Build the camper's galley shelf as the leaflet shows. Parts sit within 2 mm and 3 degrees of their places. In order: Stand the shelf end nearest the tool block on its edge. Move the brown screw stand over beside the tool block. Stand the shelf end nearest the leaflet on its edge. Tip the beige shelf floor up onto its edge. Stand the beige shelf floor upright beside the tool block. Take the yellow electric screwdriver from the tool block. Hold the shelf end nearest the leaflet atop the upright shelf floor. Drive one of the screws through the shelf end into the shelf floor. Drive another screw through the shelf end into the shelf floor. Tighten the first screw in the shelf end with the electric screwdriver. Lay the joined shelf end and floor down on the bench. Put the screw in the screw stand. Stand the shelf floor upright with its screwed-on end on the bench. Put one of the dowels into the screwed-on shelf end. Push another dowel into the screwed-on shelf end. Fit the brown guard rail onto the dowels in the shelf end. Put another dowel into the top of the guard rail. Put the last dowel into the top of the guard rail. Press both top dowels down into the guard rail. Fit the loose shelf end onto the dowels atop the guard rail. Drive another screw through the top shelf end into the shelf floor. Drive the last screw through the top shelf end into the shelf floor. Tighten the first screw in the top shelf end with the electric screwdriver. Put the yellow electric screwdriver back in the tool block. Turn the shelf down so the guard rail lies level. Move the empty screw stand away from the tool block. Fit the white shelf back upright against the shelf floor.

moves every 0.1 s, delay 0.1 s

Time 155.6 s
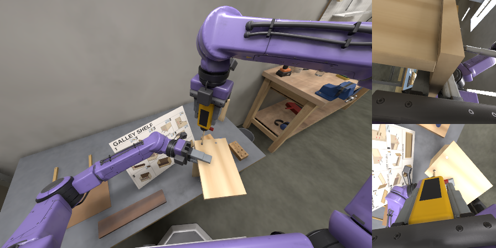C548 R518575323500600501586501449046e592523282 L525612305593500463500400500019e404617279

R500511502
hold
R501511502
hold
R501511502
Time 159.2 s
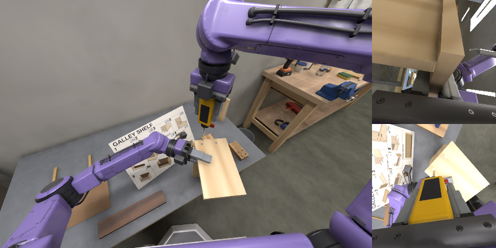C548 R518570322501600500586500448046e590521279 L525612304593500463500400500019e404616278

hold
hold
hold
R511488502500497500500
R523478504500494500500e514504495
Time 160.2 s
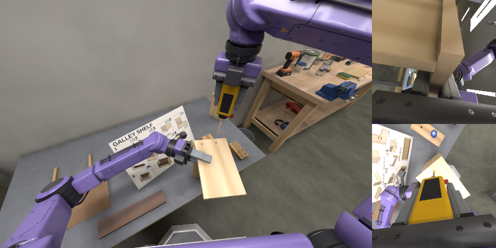C548 R535563325500600501593500463046e601525276 L525612305593500463500400500019e404616278

R564501510500481499500 L499470499501500500500
R564501509500481499500 L491475498499499506500
R561501509500482499500e528527491 L481482499497498513500
R543500507 L474487500495496519500
R522500503500494499500 L471489500495496521500
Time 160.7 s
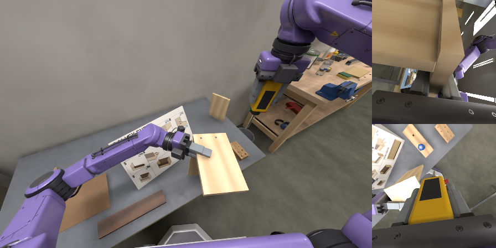C548 R562564330500600501600500490046e615536271 L522602305593507464509400503019e399607281

L470489500495496521500
L469490499495497521500
L469490500495497521500e484465495
L470491500495497521500
L469493500495496521500
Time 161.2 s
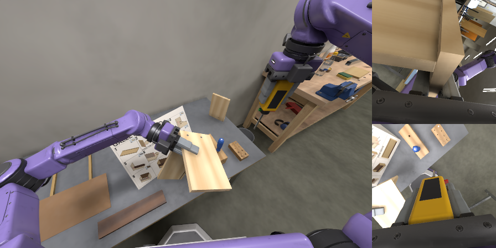C548 R568564331501600501600499495046e618539271 L510598305588535467541410514019e390589280

L468496499495496522500
L466498499495496522500
R499498499 L466500499494497522500
L465503500494497522500
L466505500494497523500
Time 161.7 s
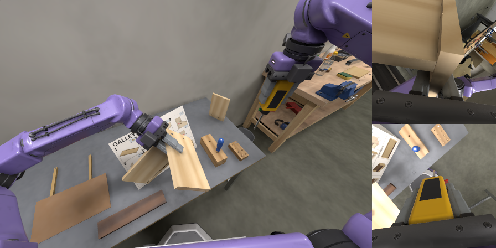C548 R568564331500600501600500495046e618539271 L496597304574559468567430525019e385576276

L466508500494496523500
L466510499494496523500
L466512499494496523500
L466513499494497523500e503487501
L466513499494497524500e504488502
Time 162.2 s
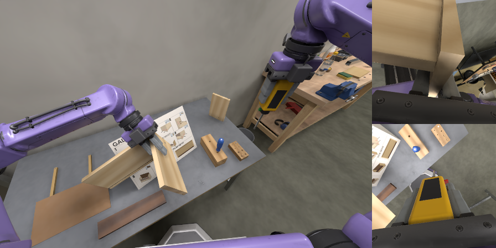C548 R568564331500600501600500495046e618539271 L482600304553577465584459536019e384567274

L467514499494497524500
L467513499494497524500
L468512499494497523500
L477508499495498516500
L487503500498499509500
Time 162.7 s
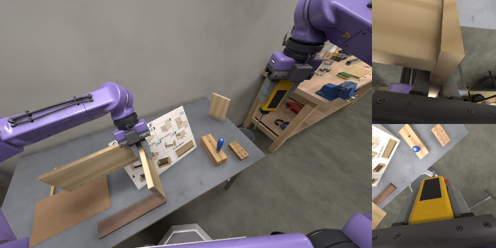C548 R568564331500600501600500495046e618539271 L468607304527587459590492543019e386562275

L496500500
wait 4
R500498498
hold
hold
hold
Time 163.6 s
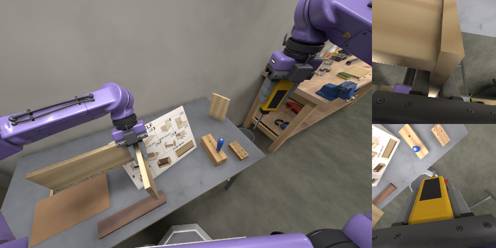C548 R568564331501600501600499496046e618539270 L465608304522588458590498544019e386561275

B499500499
B495500493
B487500481
R502498496 B476501467
B467501455
R504497491501500501500 L503496494500500503500 B459502446
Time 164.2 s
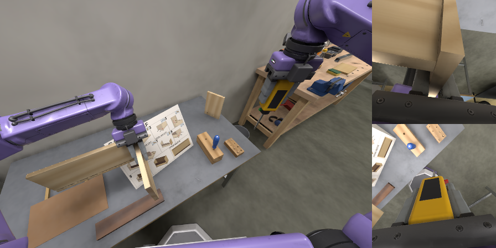C548 R568564331501600500600499495046e619539269 L465608303523588458590498544019e387561273

R502497493 B453502437
B448503430
R500498498 B445503425
L499498499 B445504423
B446504425
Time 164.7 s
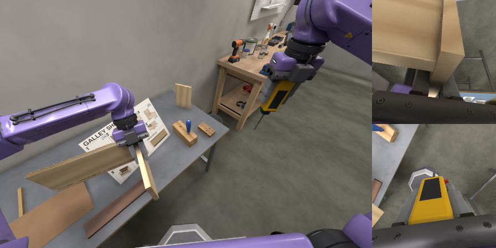C548 R568564330500600501600500496046e618539270 L465608304522588458590499544019e386561275

B449503430
B454503438
B461502446
R496499502 L496499501 B469502457
B479501471
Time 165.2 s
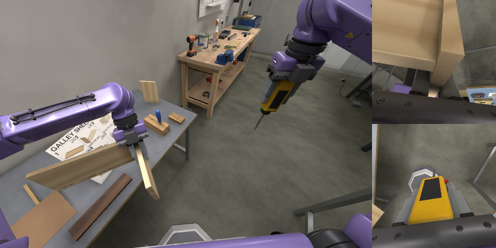C548 R568564331500600501600500496046e618539271 L465608304522588458590498544019e386561276

B489501484
R497500504 L497500502 B498500493
B507500489
B515500478
R501499501 L500499502 B523500464
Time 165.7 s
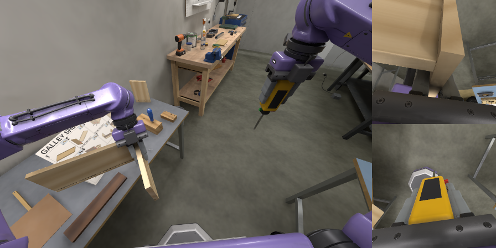C548 R568564331500600501600500496046e618539271 L465608304522588458590498544019e386561276

B529499453
R505500501 B536498444
B541498437
R502500500 L501498501 B547497431
B551496425
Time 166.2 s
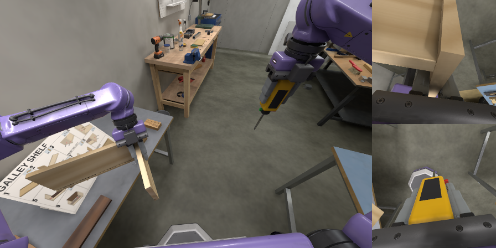C548 R568564331500600501600500495046e618539271 L465608304522588458590498544019e386561275

B555496420
B556495419
B558495416
B558495417
L501498499500500502500 B557495420
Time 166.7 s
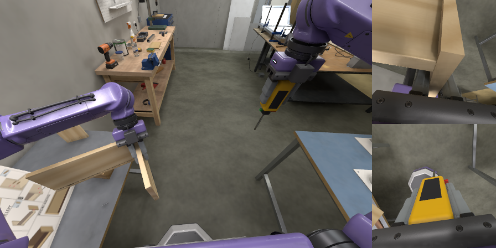C548 R568564330500600501600500495046e619539270 L465608304522588458590498544019e387561275

B555495422
L500498498 B553495427
B549496434
R501498498 B544497441
B538497449
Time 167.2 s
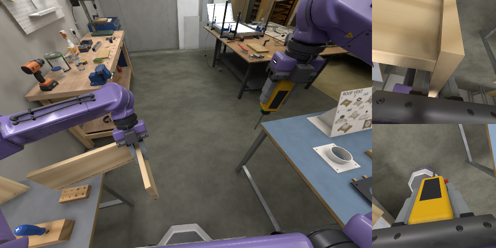C548 R568564330500600501600500495046e619539269 L465608304522588458590498543019e386561275

B531498456
B524498467
L499497496 B517498478
R499498497 B510499487
R498498498 L497498497 B503499497
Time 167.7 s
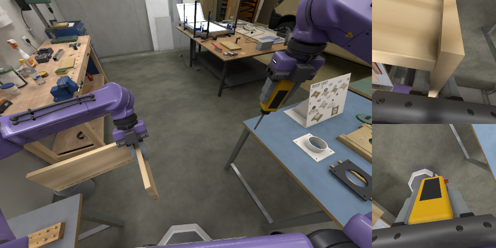C548 R568564330500600501600500496046e618539269 L465608304522588458590498543019e386561274

B501499504
R498497497 L498498497 B502499510
B504499516
B506499524
B507499531
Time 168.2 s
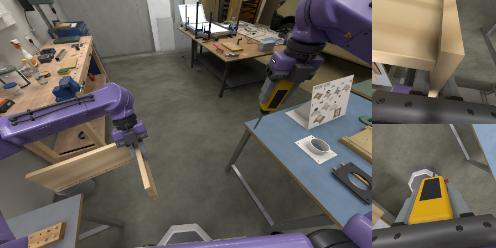C548 R568564331500600501600500496046e618539271 L464608304522588458590498544019e386561276

B509499539
R498498499 B510499545
R498498498 L498498498 B511499552
B512499558
B514500563
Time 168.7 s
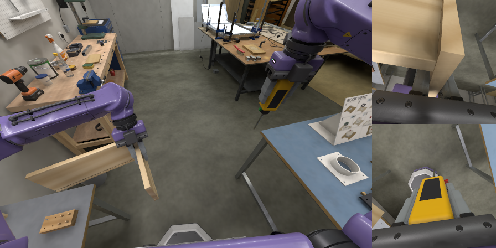C548 R568564331500600501600500496046e618539270 L464608304522588458590498544019e386561275

R499499500500499500500 B516500569
L498498500 B517500575
B517500580
L498498499500499502500 B518500584
B519501587
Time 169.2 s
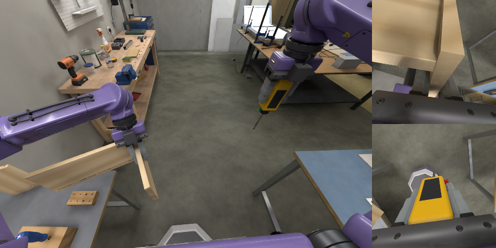C548 R567564331500600501600500496046e618539270 L464608303522588458590498544019e385561274

L499498498 B520501591
B520501594
B520501595
B521502597
R499498498 B521502597
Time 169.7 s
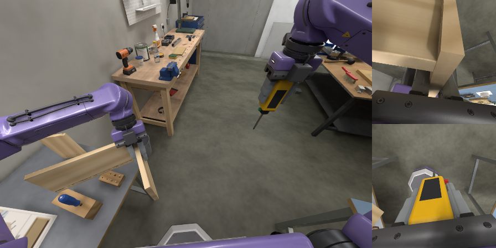C548 R567564331500600501600500496046e618539270 L464608303522588458590498544019e385561274

B521502597
B521502596
B521502595
B521502593
B520502591
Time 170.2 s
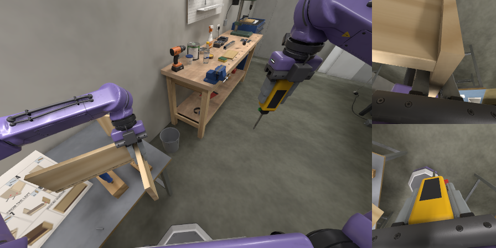C548 R567564331500600501600500496046e618539270 L464608303523588458590498544019e385561274

B520502588
B519502584
B518502580
B517502576
B516502571
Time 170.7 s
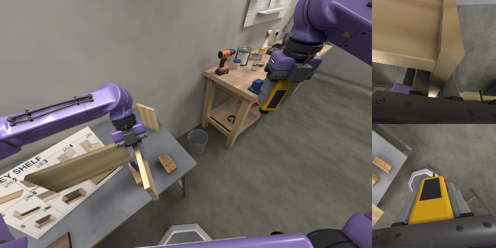C548 R567564331500600500600500496046e618539270 L464608303523588458590498544019e386561274

B515501565
L500498499 B514501560
R501498498 B513501554
B512501549
B510501542
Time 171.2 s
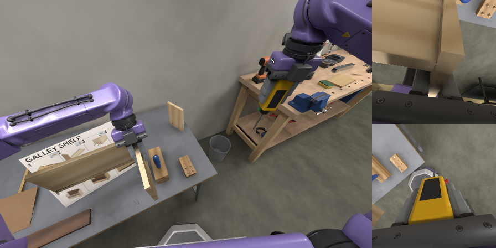C548 R567564331500600501600500496046e618539270 L464608303523588459590498544019e386561274

R501499498 B508501536
L500498499499501502500 B507501529
R502499497 B506501522
L501498499 B504501515
R502499499500501500500 B502501509
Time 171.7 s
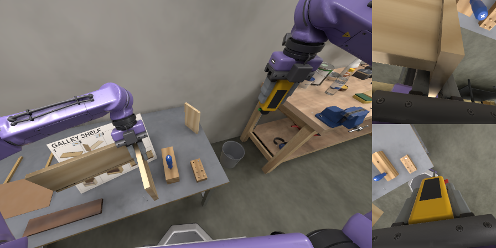C548 R567564331500600501600500496046e618539271 L464608304522588458590498544019e386561275

R502498498
hold
hold
hold
hold
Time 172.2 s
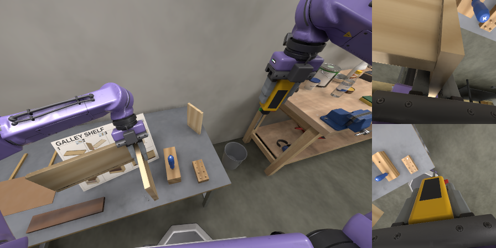C548 R568564331500600501600500496046e618539270 L464608304522588458590498544019e386561275

L495493511500493496500 B500500500
L489487522500486493500
L482482530500481491500
L477480531500480493500
L474480531500479493500
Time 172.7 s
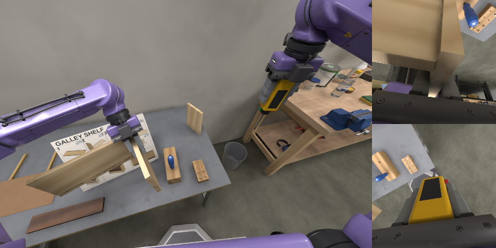C548 R568564331500600501600500496046e618539270 L462605310535585462583491555019e383562271

L472481530499479493500
L469482528499479493500
L465483526499479493500
L461484524499479494500
L458484522498479494500
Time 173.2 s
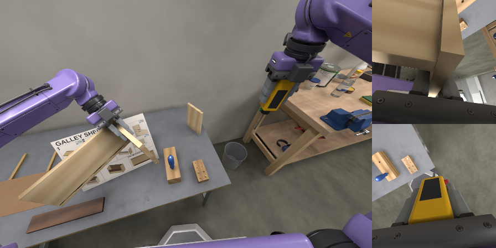C548 R568564331500600501600500496046e618539270 L449597323556579477560481578019e377564263

L456485519498479494500
L454485517498479494500
L452487514498479494500
L450487511497479494500
L448488508497478494500
